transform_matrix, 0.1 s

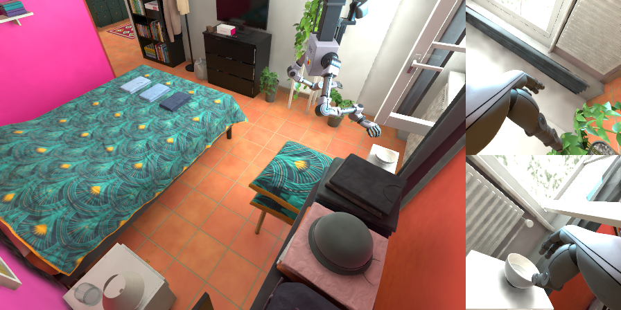R 406 -547 321, 39 -55 -74, 44 -59 68, 40, tips 15 19 124, 23 74 125, 5 74 125, -13 74 121, -34 75 109. L 332 254 233, 58 39 -71, -78 5 -62, 96, tips 15 12 123, 26 -105 124, 5 -106 125, -16 -106 122, -40 -102 103. Base. Camera -596 -1952 1531, -5 69 -73, 100 6 -1
right matrix: 0.807 0.443 0.390 0.406 0.590 -0.589 -0.552 -0.547 -0.014 0.676 -0.737 0.321; gripper: 0.040; thumb: 0.015 0.019 0.124; index: 0.023 0.074 0.125; middle: 0.005 0.074 0.125; ring: -0.013 0.074 0.121; little: -0.034 0.075 0.109
left matrix: 0.205 -0.785 0.585 0.332 -0.917 0.053 0.394 0.254 -0.341 -0.617 -0.709 0.233; gripper: 0.096; thumb: 0.015 0.012 0.123; index: 0.026 -0.105 0.124; middle: 0.005 -0.106 0.125; ring: -0.016 -0.106 0.122; little: -0.040 -0.102 0.103
base: 0.000 0.000 0.000

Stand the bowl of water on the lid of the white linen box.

done
